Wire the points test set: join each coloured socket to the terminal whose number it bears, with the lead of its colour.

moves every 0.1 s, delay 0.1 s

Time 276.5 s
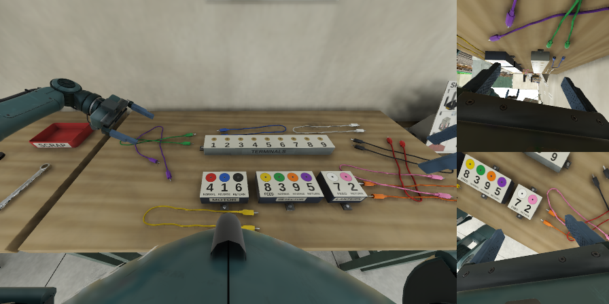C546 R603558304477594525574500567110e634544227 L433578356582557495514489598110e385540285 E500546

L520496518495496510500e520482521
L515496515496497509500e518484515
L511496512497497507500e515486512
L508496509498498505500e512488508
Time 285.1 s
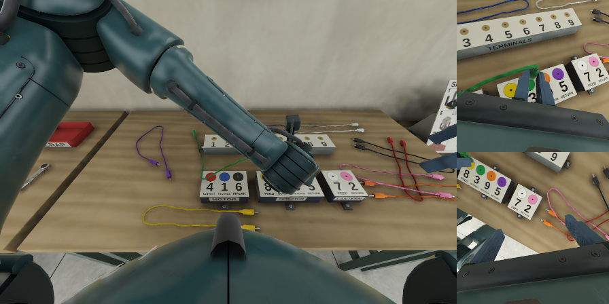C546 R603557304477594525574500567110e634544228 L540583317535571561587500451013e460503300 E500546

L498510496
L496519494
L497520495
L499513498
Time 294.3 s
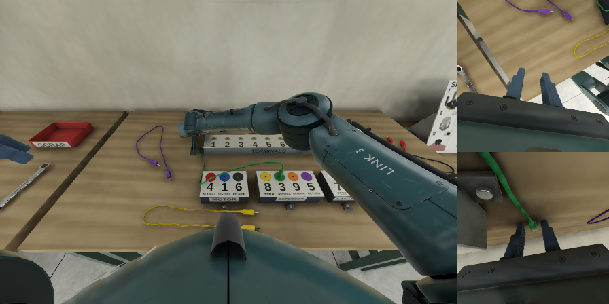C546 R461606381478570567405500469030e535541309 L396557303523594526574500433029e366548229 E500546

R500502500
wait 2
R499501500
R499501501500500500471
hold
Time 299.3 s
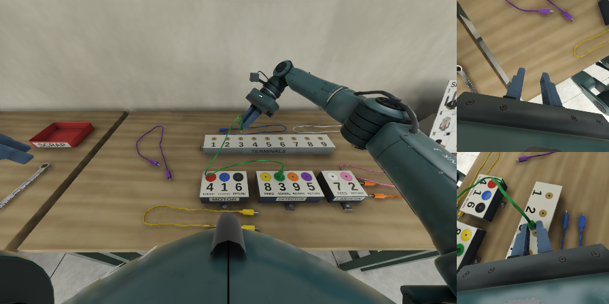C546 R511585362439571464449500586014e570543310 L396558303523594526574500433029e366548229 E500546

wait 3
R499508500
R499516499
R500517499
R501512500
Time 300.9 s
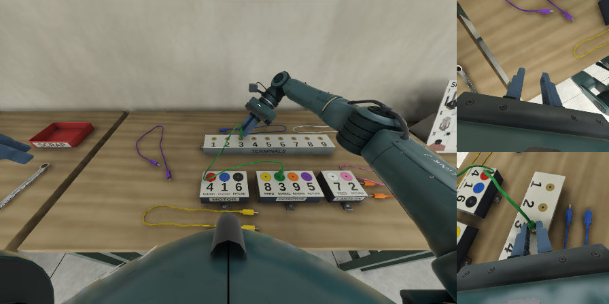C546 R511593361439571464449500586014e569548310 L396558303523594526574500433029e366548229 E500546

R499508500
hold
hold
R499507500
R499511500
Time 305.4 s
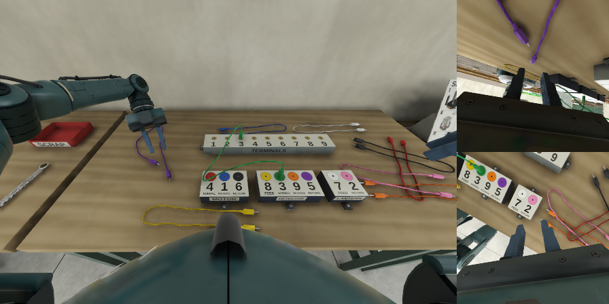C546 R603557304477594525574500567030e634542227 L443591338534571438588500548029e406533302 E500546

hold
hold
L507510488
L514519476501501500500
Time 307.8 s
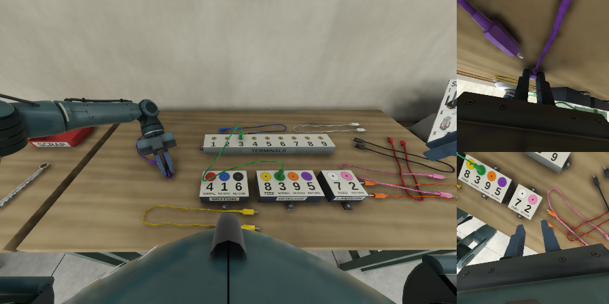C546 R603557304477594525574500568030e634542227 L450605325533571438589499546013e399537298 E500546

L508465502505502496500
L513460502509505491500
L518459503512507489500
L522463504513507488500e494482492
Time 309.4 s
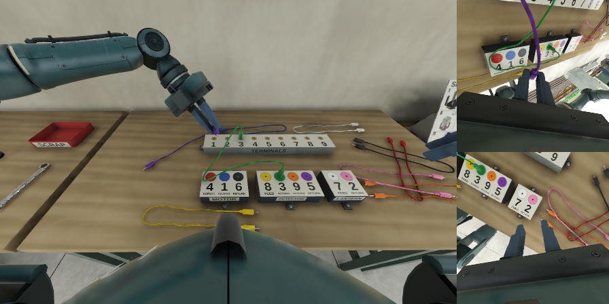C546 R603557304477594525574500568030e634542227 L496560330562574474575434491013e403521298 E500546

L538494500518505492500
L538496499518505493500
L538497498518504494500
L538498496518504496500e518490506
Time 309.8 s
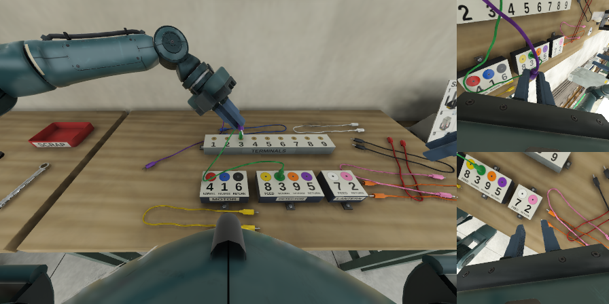C546 R603557304477594525574500568030e634542227 L510558330568572486567431471013e407521301 E500546

L537500494519504497500e519484504
L537500492519504498500
L536501491519504499500
L537502489519505500500
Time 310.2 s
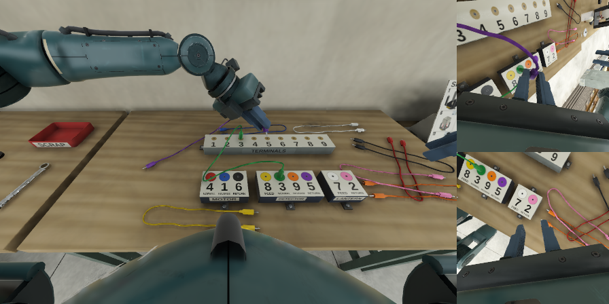C546 R603557304477594525574500568030e634542227 L526558328571570501561439450013e416515303 E500546

L537504488519505501500e535472498
L536506488519504502500e541466494
L535510487518504504500e547465490
L535513487518505506500e553470487
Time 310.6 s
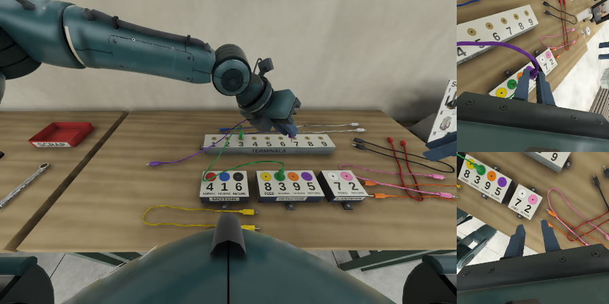C546 R603557304477594525574500568030e634542227 L543561322570569517558459429013e436501301 E500546

L532519488517505509500e554479487
L529524489515505510500e552489488
L523531491515506509500
L517535494516506507500
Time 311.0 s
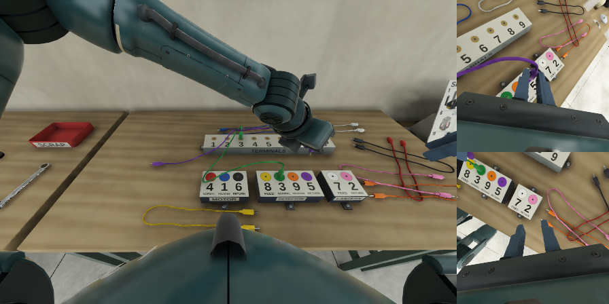C546 R603557304477594525574500568030e634542227 L556570317563572528555484418013e457495297 E500546

L510533496512504503500
L505526498507502501500
L501515499503501500500
L500505500
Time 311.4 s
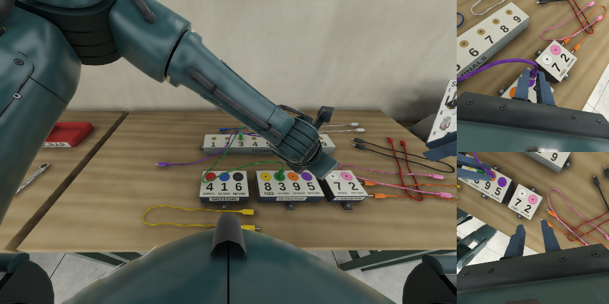C546 R603557304477594525574500568030e634542227 L560583315561571536551499414013e464503299 E500546

hold
hold
L500508501
L501516502
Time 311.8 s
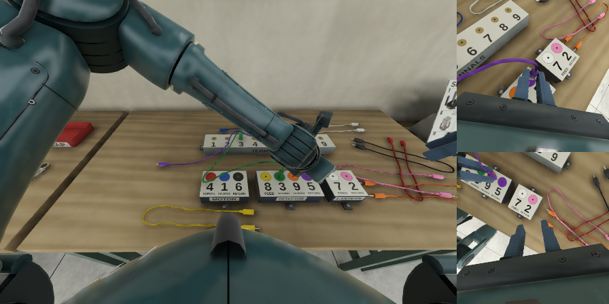C546 R603557304477594525574500568030e634542227 L560583315561571536551499414013e464504300 E500546

L501516501
L501510501501500500500
L500505500
hold
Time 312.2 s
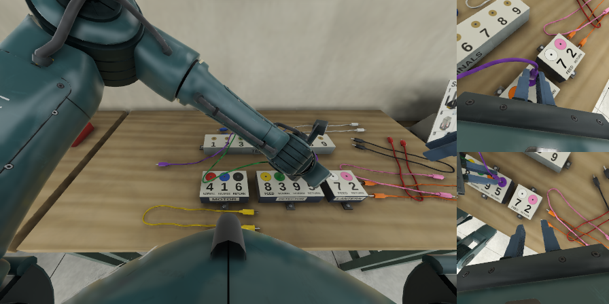C546 R603557304477594525574500568030e634542227 L560589316561570536551500414013e464508302 E500546

hold
hold
L500500501
L500502501
L500504500
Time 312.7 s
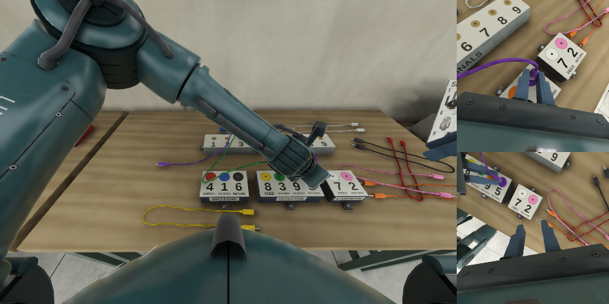C546 R603557304477594525574500568030e634542227 L560589316561570536551500414013e464508302 E500546

L500506500
L500509500
L500510500
L500507500
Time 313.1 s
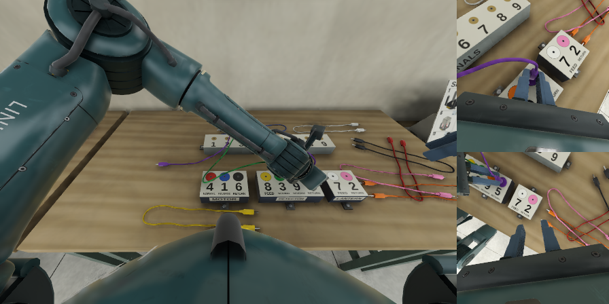C546 R603557304477594525574500568030e634542227 L560592316561570536551500414013e465512303 E500546

hold
hold
L500507500e499507503
L500510500e498513505
L500513500e498517506
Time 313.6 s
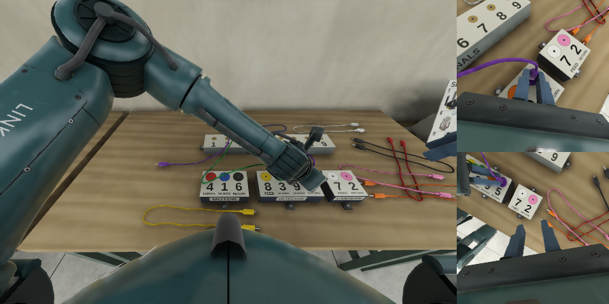C546 R603557304477594525574500568030e634542227 L560593316562570537551501414013e464514305 E500546

L500515500e498517506
Le500512504
hold
hold
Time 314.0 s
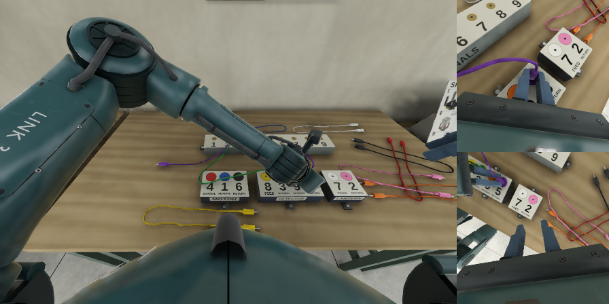C546 R603557304477594525574500568030e634542227 L560594316562569537551501414013e463517306 E500546

hold
L500505500
L500499500
L500498500
hold
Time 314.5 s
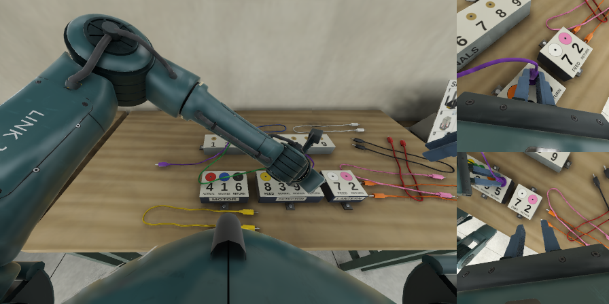C546 R603557304476594525574500568030e634542227 L560594316561571536551500414013e463516305 E500546

hold
hold
L500498500500500500516
hold
hold
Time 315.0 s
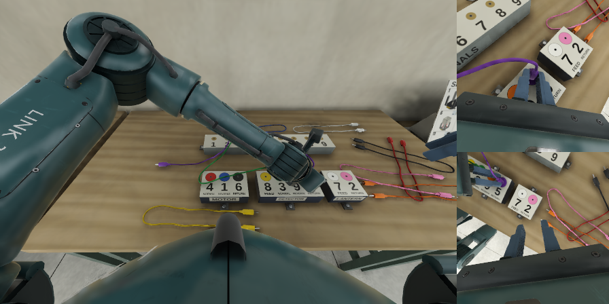C546 R603557304477594525574500568030e634542227 L560594316561571536551500414021e463515305 E500546

hold
L499499499
L494491497
L488481496500500501500
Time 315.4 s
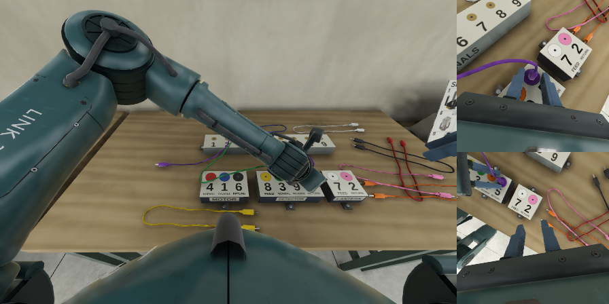C546 R603557304477594525574500568030e634542227 L559593315561571536551500414029e462514305 E500546

L479473496500501506500
L471469496500501513500
L465469499499501517500
L462473501499502519500
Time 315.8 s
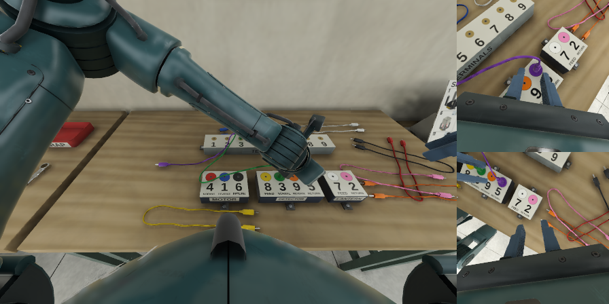C546 R603557304477594525574500568030e634542227 L550582314553577536549506413029e457497298 E500546

L460477503498502519500
L458480504497502519500
L457483506497503520500
L456486507497503520500e481494496
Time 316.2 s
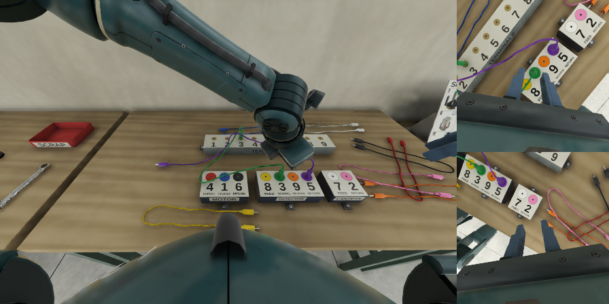C546 R603557304477594525574500568030e634542227 L533572315532589532543517412029e447490294 E500546

L455489508496503519500e483495496
L455491509496503519500e484497497
L455493510496503519500e487499499
L455495511495503519500e489499499
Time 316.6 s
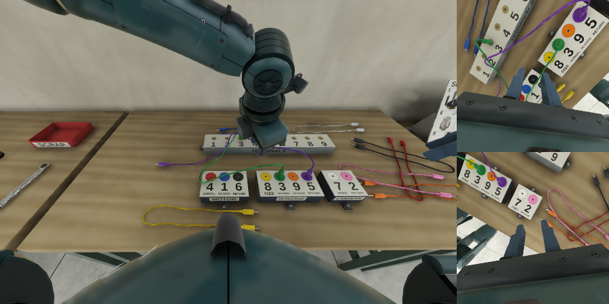C546 R603557304477594525574500568030e634542227 L515567319508596527533523409029e440488293 E500546

L455497512495503519500e491500500
L455499512495503518500e493501501
L455501512494503518500e494502502
L456503512494503518500e496504503
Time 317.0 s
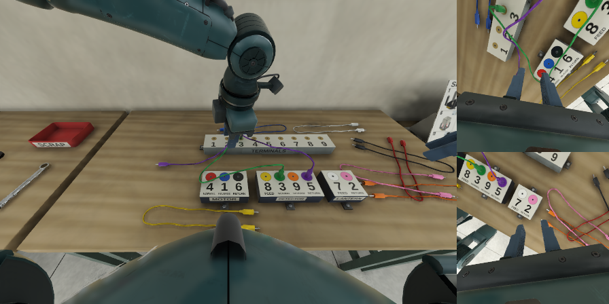C546 R603557304477594525574500568030e634542227 L496566324484597520522524405029e436489293 E500546

L456506512493503518500e498506504
L457508513493502518500e499507505
L458511513493502517500e501509507
L459515513492503517500e503511509
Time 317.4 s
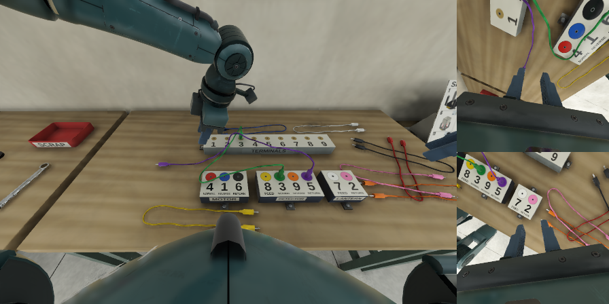C546 R603557304477594525574500568030e634542227 L478569329460591512513518403029e435491295 E500546

L461519512492503517500
L464523512492502517500
L470530511491502517500
L476534509491502516500
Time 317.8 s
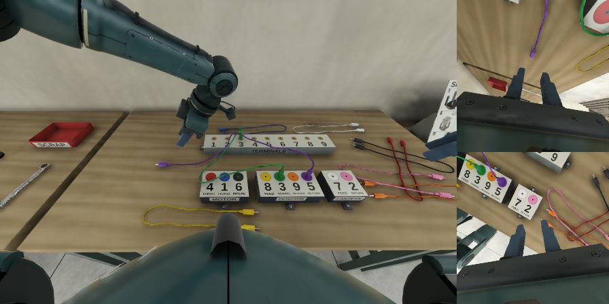C546 R603557304477594525574500568030e634542227 L461578334440580503506508401029e438500301 E500546

L485532505494501511500
L493526502497501506500e504526512
L498515501
hold
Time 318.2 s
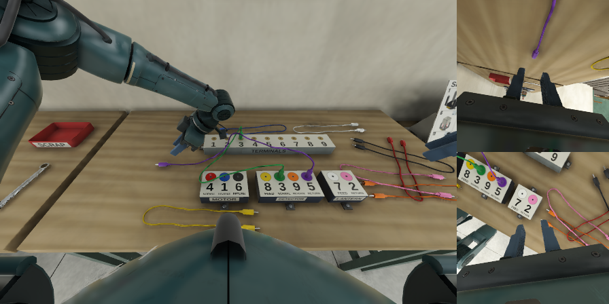C546 R603557304477594525574500568030e634542227 L456589336429571498503501400029e441508305 E500546

hold
hold
hold
L487510499
L474520497499500500500e478513504
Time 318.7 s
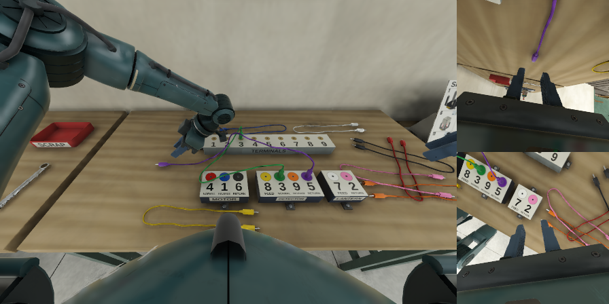C546 R603557304477594525574500568030e634542227 L456591336429571499503501400029e440510306 E500546

L467526496e471518504
L470525497e471521503
L480521498e478522503
L491517499e488518503
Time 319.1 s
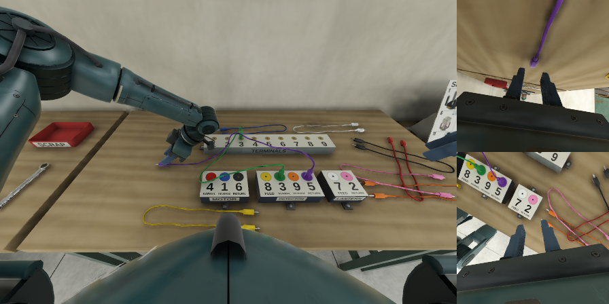C546 R603557304477594525574500568030e634542227 L444600335429571498503500400029e431516307 E500546

L497514500e499511503
L500510500
L500506500
L500502500
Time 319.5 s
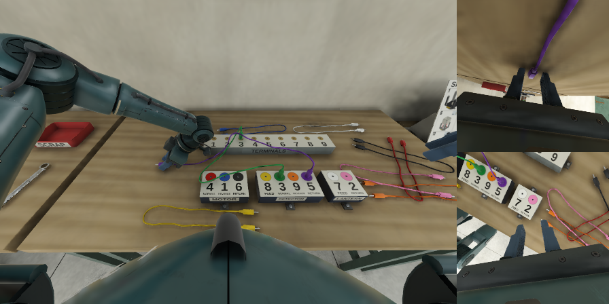C546 R603557304477594525574500568030e634542227 L442606335429571498503500400029e428521308 E500546

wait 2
L499501500
L499501500500500500470
hold
L499501501
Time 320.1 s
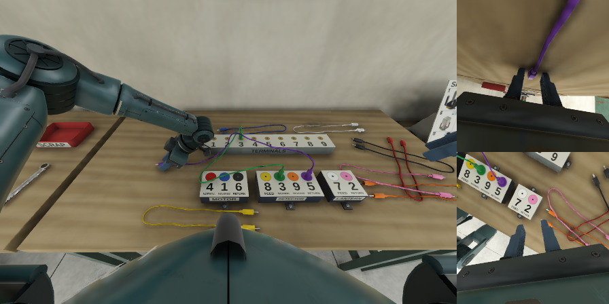C546 R603557304477594525574500568030e634542227 L442606335429570497503500400020e428522308 E500546

hold
hold
hold
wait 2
L500489500
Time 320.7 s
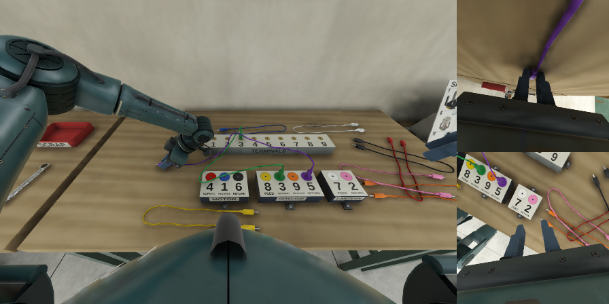C546 R603557304477594525574500568030e634542227 L442606335429570498503500400013e428522308 E500546

L503476500501500499500
L510462500504499494500
L517454500507498488500
L524453500508498485500e484469484
